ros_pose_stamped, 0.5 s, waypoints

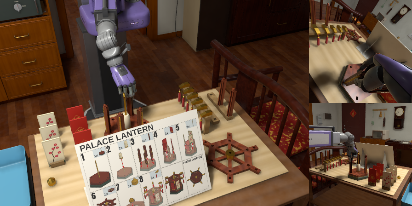R 640 -85 969, -8 1 -100, 96 27 -7, 9, tips 16 37 123, 22 66 122, 5 57 118, -8 31 78, -18 32 70. Base. Camera 1677 -376 1803, -72 28 -64, 37 93 -1
pose: {position: {x: 0.6402, y: -0.0852, z: 0.9691}, orientation: {x: -0.603, y: -0.797, z: 0.020, w: 0.035}}
gripper: {position: 0.0092}
thumb: {thumb_x: 0.0161, thumb_y: 0.0374, thumb_z: 0.1232}
index: {index_x: 0.0221, index_y: 0.0660, index_z: 0.1221}
middle: {middle_x: 0.0049, middle_y: 0.0571, middle_z: 0.1180}
ring: {ring_x: -0.0085, ring_y: 0.0315, ring_z: 0.0779}
little: {little_x: -0.0180, little_y: 0.0319, little_z: 0.0701}
base: {forward: 0.0000, left: 0.0000, turn_left: 0.000}

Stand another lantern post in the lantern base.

pose: {position: {x: 0.6398, y: -0.0846, z: 0.9693}, orientation: {x: -0.603, y: -0.797, z: 0.020, w: 0.036}}
gripper: {position: 0.0113}
thumb: {thumb_x: 0.0161, thumb_y: 0.0361, thumb_z: 0.1232}
index: {index_x: 0.0222, index_y: 0.0670, index_z: 0.1221}
middle: {middle_x: 0.0049, middle_y: 0.0581, middle_z: 0.1180}
ring: {ring_x: -0.0085, ring_y: 0.0314, ring_z: 0.0774}
little: {little_x: -0.0174, little_y: 0.0321, little_z: 0.0705}
base: {forward: -0.0001, left: 0.0001, turn_left: 0.000}
